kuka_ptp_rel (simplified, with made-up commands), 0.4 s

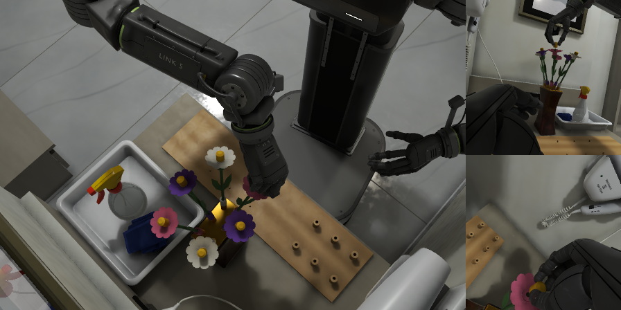R joints 94 23 -95 114 67 -64 24, 442 48 1106, 18 -21 -96, 36 92 -13, 8, tips 14 33 103, 18 54 104, 3 52 102, -8 34 55, -18 33 50. L joints -55 13 21 115 122 -61 -61, 197 201 925, 15 -87 -47, -91 6 -40, 81, tips 13 11 103, 17 -89 104, 3 -90 106, -11 -90 102, -24 -88 86. Torso joints 835. Base. Camera 687 201 1912, -29 -25 -92, -52 85 -6

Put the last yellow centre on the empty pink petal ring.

R: PTP_REL {A1 -0.37, A2 0.23, A3 -0.25, A4 0.07, A5 -0.47, A6 0.24, A7 -0.04}
R: GRIP(0.0)
